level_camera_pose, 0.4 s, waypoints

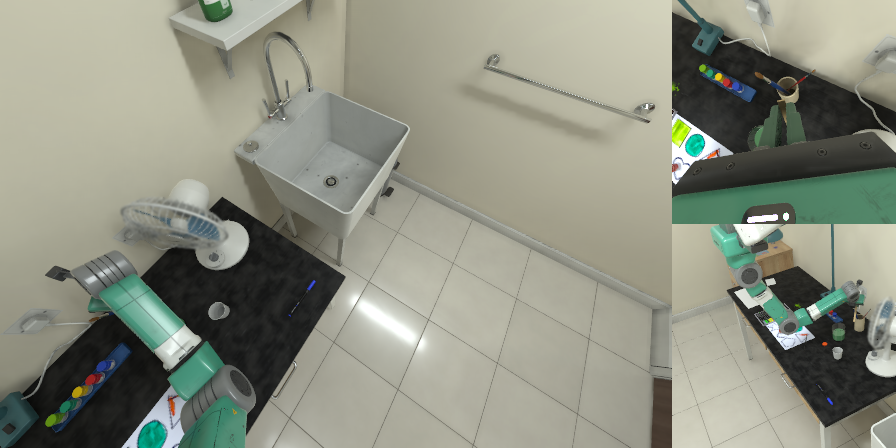R -602 625 85, -62 78 -7, -12 0 99, 9. Base. Camera 869, 0 91 42, 100 0 0
R349656271438578493488500599009 B500500500

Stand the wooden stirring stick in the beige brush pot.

R341658270418556490488500599000
